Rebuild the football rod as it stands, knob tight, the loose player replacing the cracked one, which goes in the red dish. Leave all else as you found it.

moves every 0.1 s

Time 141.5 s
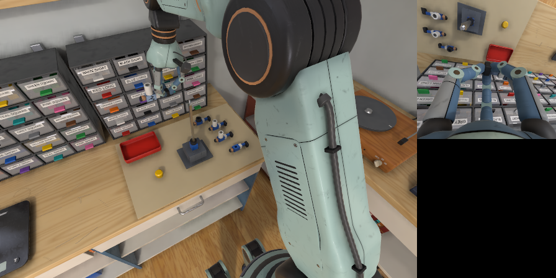C551 R468599374489599493403488480010t500489646i513508646m489507646e520525304 E472552

R471544501
R472545502
R472544502
R473544502
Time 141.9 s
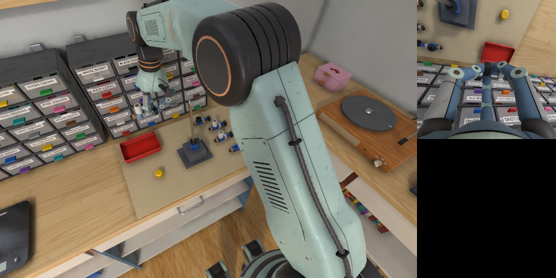C551 R455619374489599493403488480010t500489646i513508646m489507646e511534310 E472552

R473544501
R472544502
R472543502
R474544501501500500500
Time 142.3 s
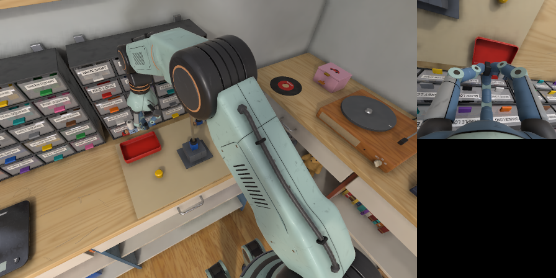C551 R443638375490599493403488480010t500489646i513508646m489507646e502546316 E472552

R477543501
R485541501
R492538501
R497533500
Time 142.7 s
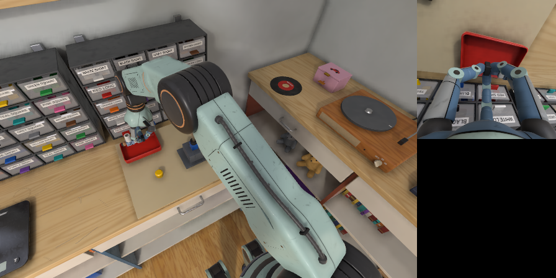C551 R436657375490599493403489479010t500489646i513508646m489507646e495558319 E472552

R499527500
R500519500
R500512500
hold
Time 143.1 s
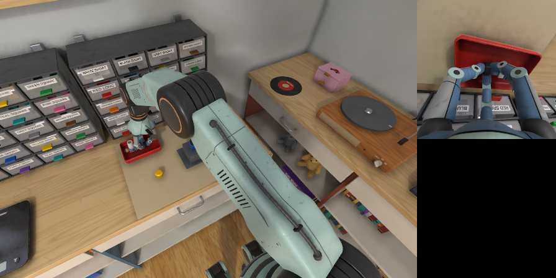C551 R435666375490599493403488480010t500489646i513508646m489507646e493563321 E472552

R500501500
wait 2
Rt501510495i485490491m512493493
Rt500503498i495496497m504498498
Rt500499500i501500500m499501500
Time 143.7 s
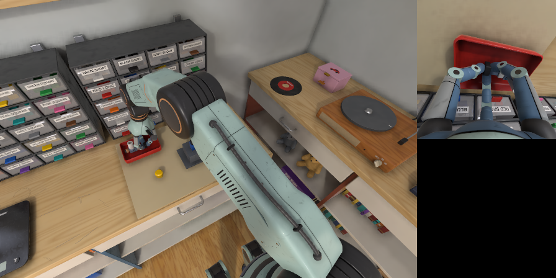C551 R435666375489599494403488480011t500488647i513508646m489507646e493563321 E472552

Rt500497500i503502500m497502500
Rt500495500i504502500m496502500
Rt500487500i509505500m491505500
Rt500489500m493504501
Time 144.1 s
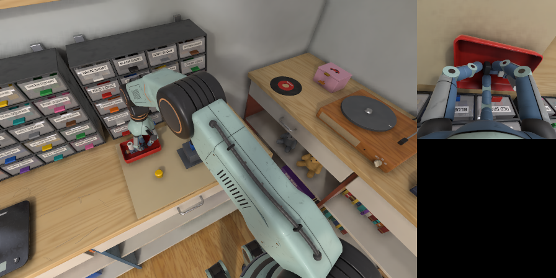C551 R435666375489599494403488480026t500479647i519511647m483510646e493563321 E472552

Rt500493500i504502500
Rt500499500i500499500
Ri498499500
Ri499499500m499500500
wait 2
R500495500t500498500i502501500m498501500
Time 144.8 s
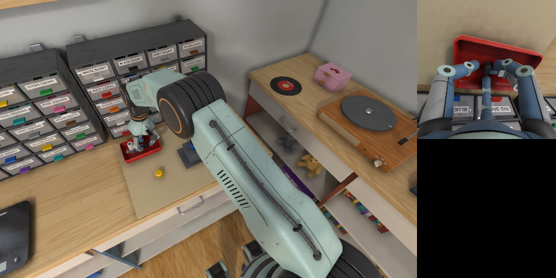C551 R435666375489599494403488480032t500476647i521512647m479512647e493563321 E472552

R500488500
R501477500i501501500
R500470499
R494468496501500499500
